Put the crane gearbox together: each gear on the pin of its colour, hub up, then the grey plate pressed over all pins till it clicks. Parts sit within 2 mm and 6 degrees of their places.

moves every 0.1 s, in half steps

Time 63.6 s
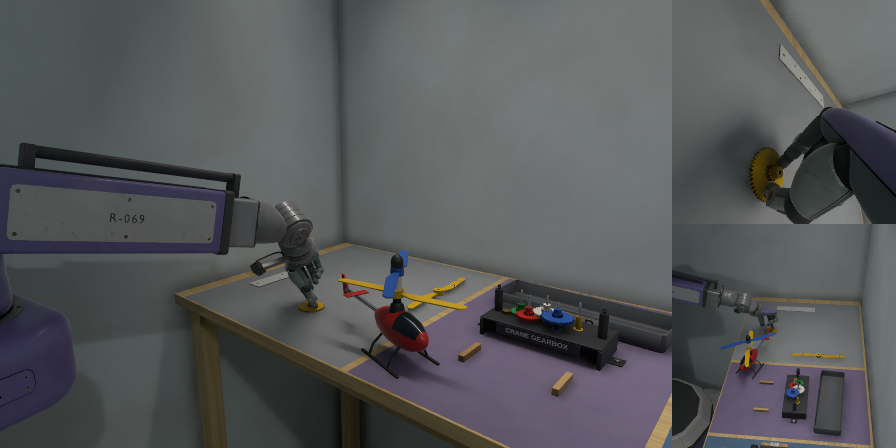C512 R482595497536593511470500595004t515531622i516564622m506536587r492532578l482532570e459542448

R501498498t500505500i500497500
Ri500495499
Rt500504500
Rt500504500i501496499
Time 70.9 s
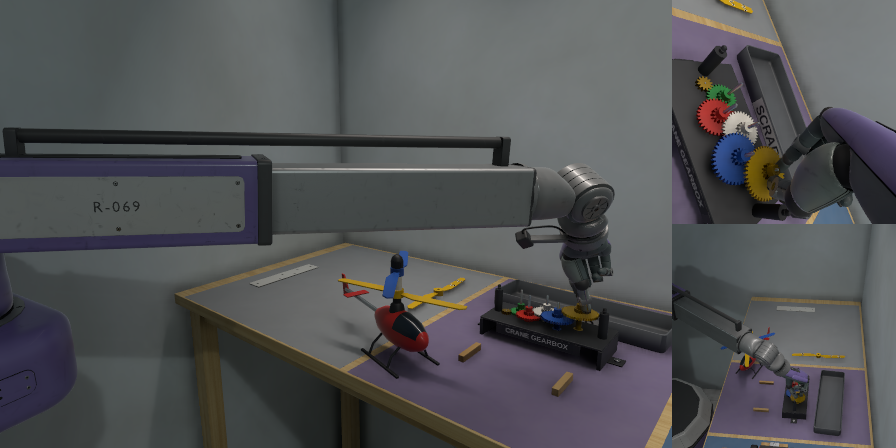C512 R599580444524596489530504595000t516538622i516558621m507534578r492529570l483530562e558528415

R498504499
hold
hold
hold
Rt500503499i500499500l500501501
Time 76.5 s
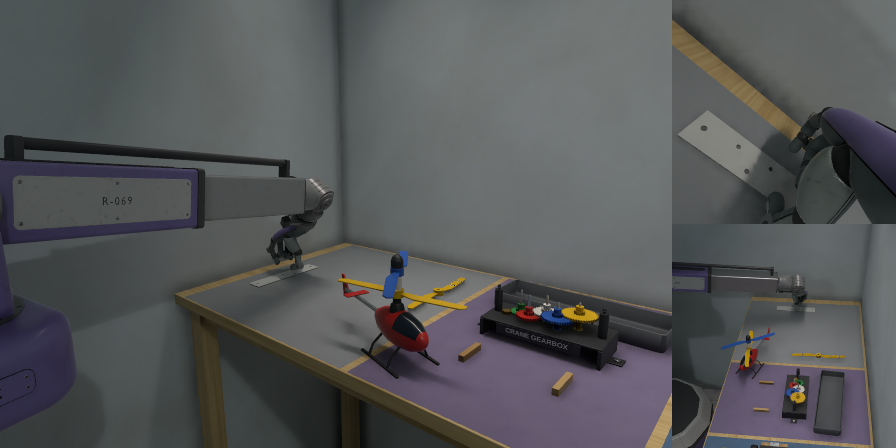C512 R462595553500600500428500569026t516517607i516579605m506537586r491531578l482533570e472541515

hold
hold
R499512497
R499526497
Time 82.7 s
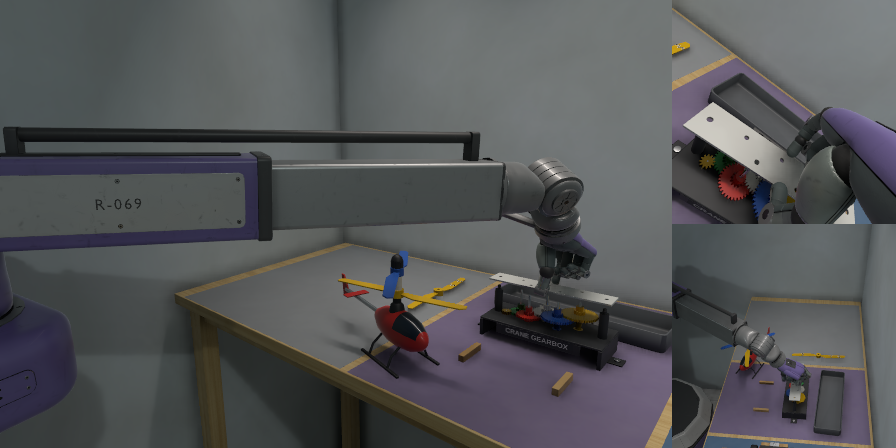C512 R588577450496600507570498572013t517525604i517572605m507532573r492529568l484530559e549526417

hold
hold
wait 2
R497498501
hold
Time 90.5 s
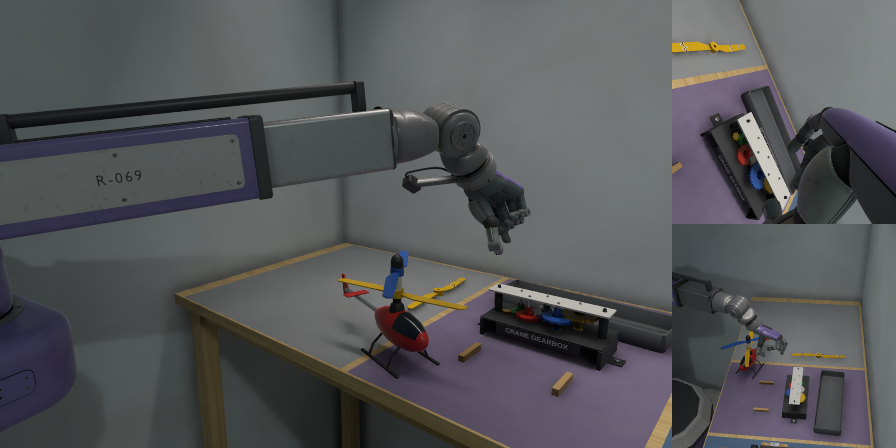C512 R564554441533593482549500587032t515512610i515583611m507536587r491531578l482532570e513508416

hold
hold
hold
hold
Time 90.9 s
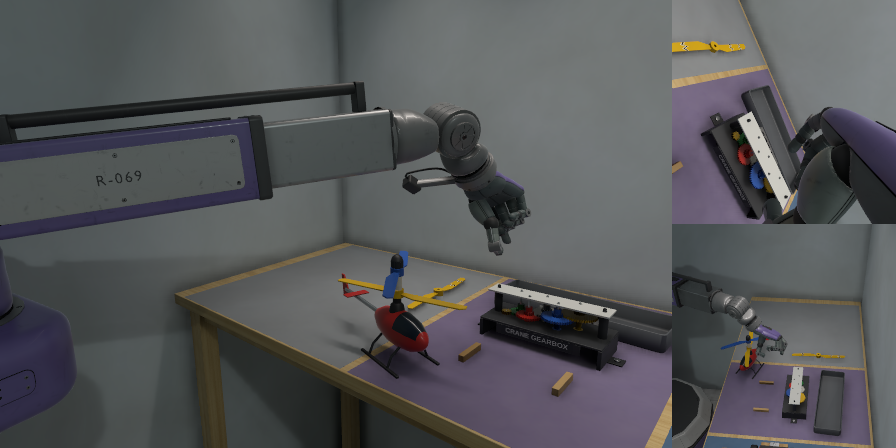C512 R564554441533593482549500587032t515512610i515583611m507536587r491531578l482532570e513508416

hold
hold
hold
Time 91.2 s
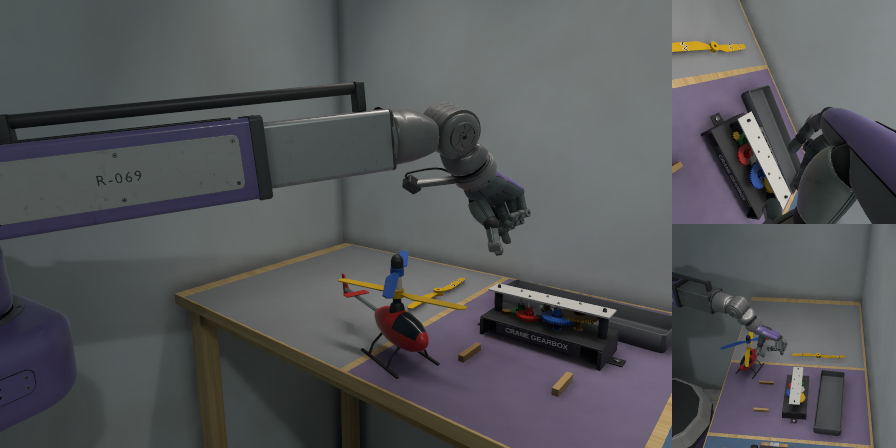C512 R564554441533593482549500587032t515512610i515583611m507536587r491531578l482532570e513508416

hold
hold
hold
hold
hold
hold
hold
hold
hold
hold
hold
hold
hold
hold
hold
hold
hold
hold
hold
hold
hold
hold
hold
hold
hold
hold
hold
hold
hold
hold
hold
hold
hold
hold
hold
hold
hold
hold
R500498500
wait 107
done
